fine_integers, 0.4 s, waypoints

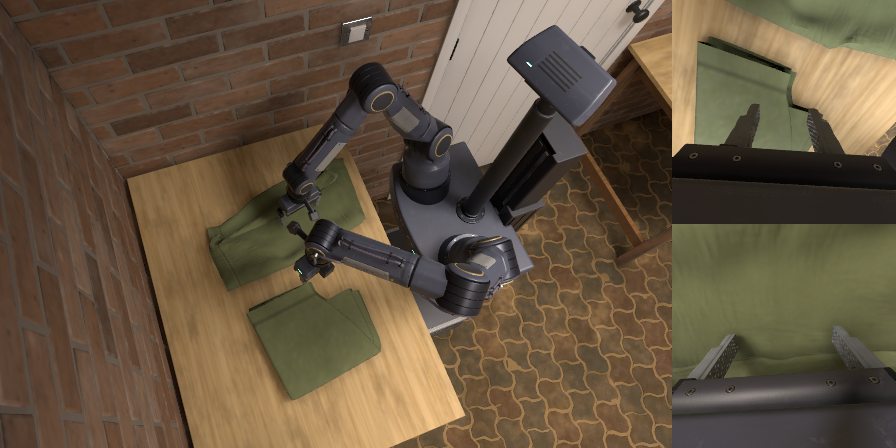R 463 -184 27, 0 -1 -100, 97 23 0, 110. L 509 55 179, 9 0 -100, -94 -34 -8, 55. Base. Camera 674 417 1448, -20 -34 -92, -93 37 6
46252,-18352,2693,19529,24592,-86,10966,50902,5452,17918,-25327,17753,-1103,5496,0,0,0

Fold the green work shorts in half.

46451,-25594,2214,19535,24589,19,10966,50886,5424,17931,-25326,17752,-1102,5496,-2,-1,0
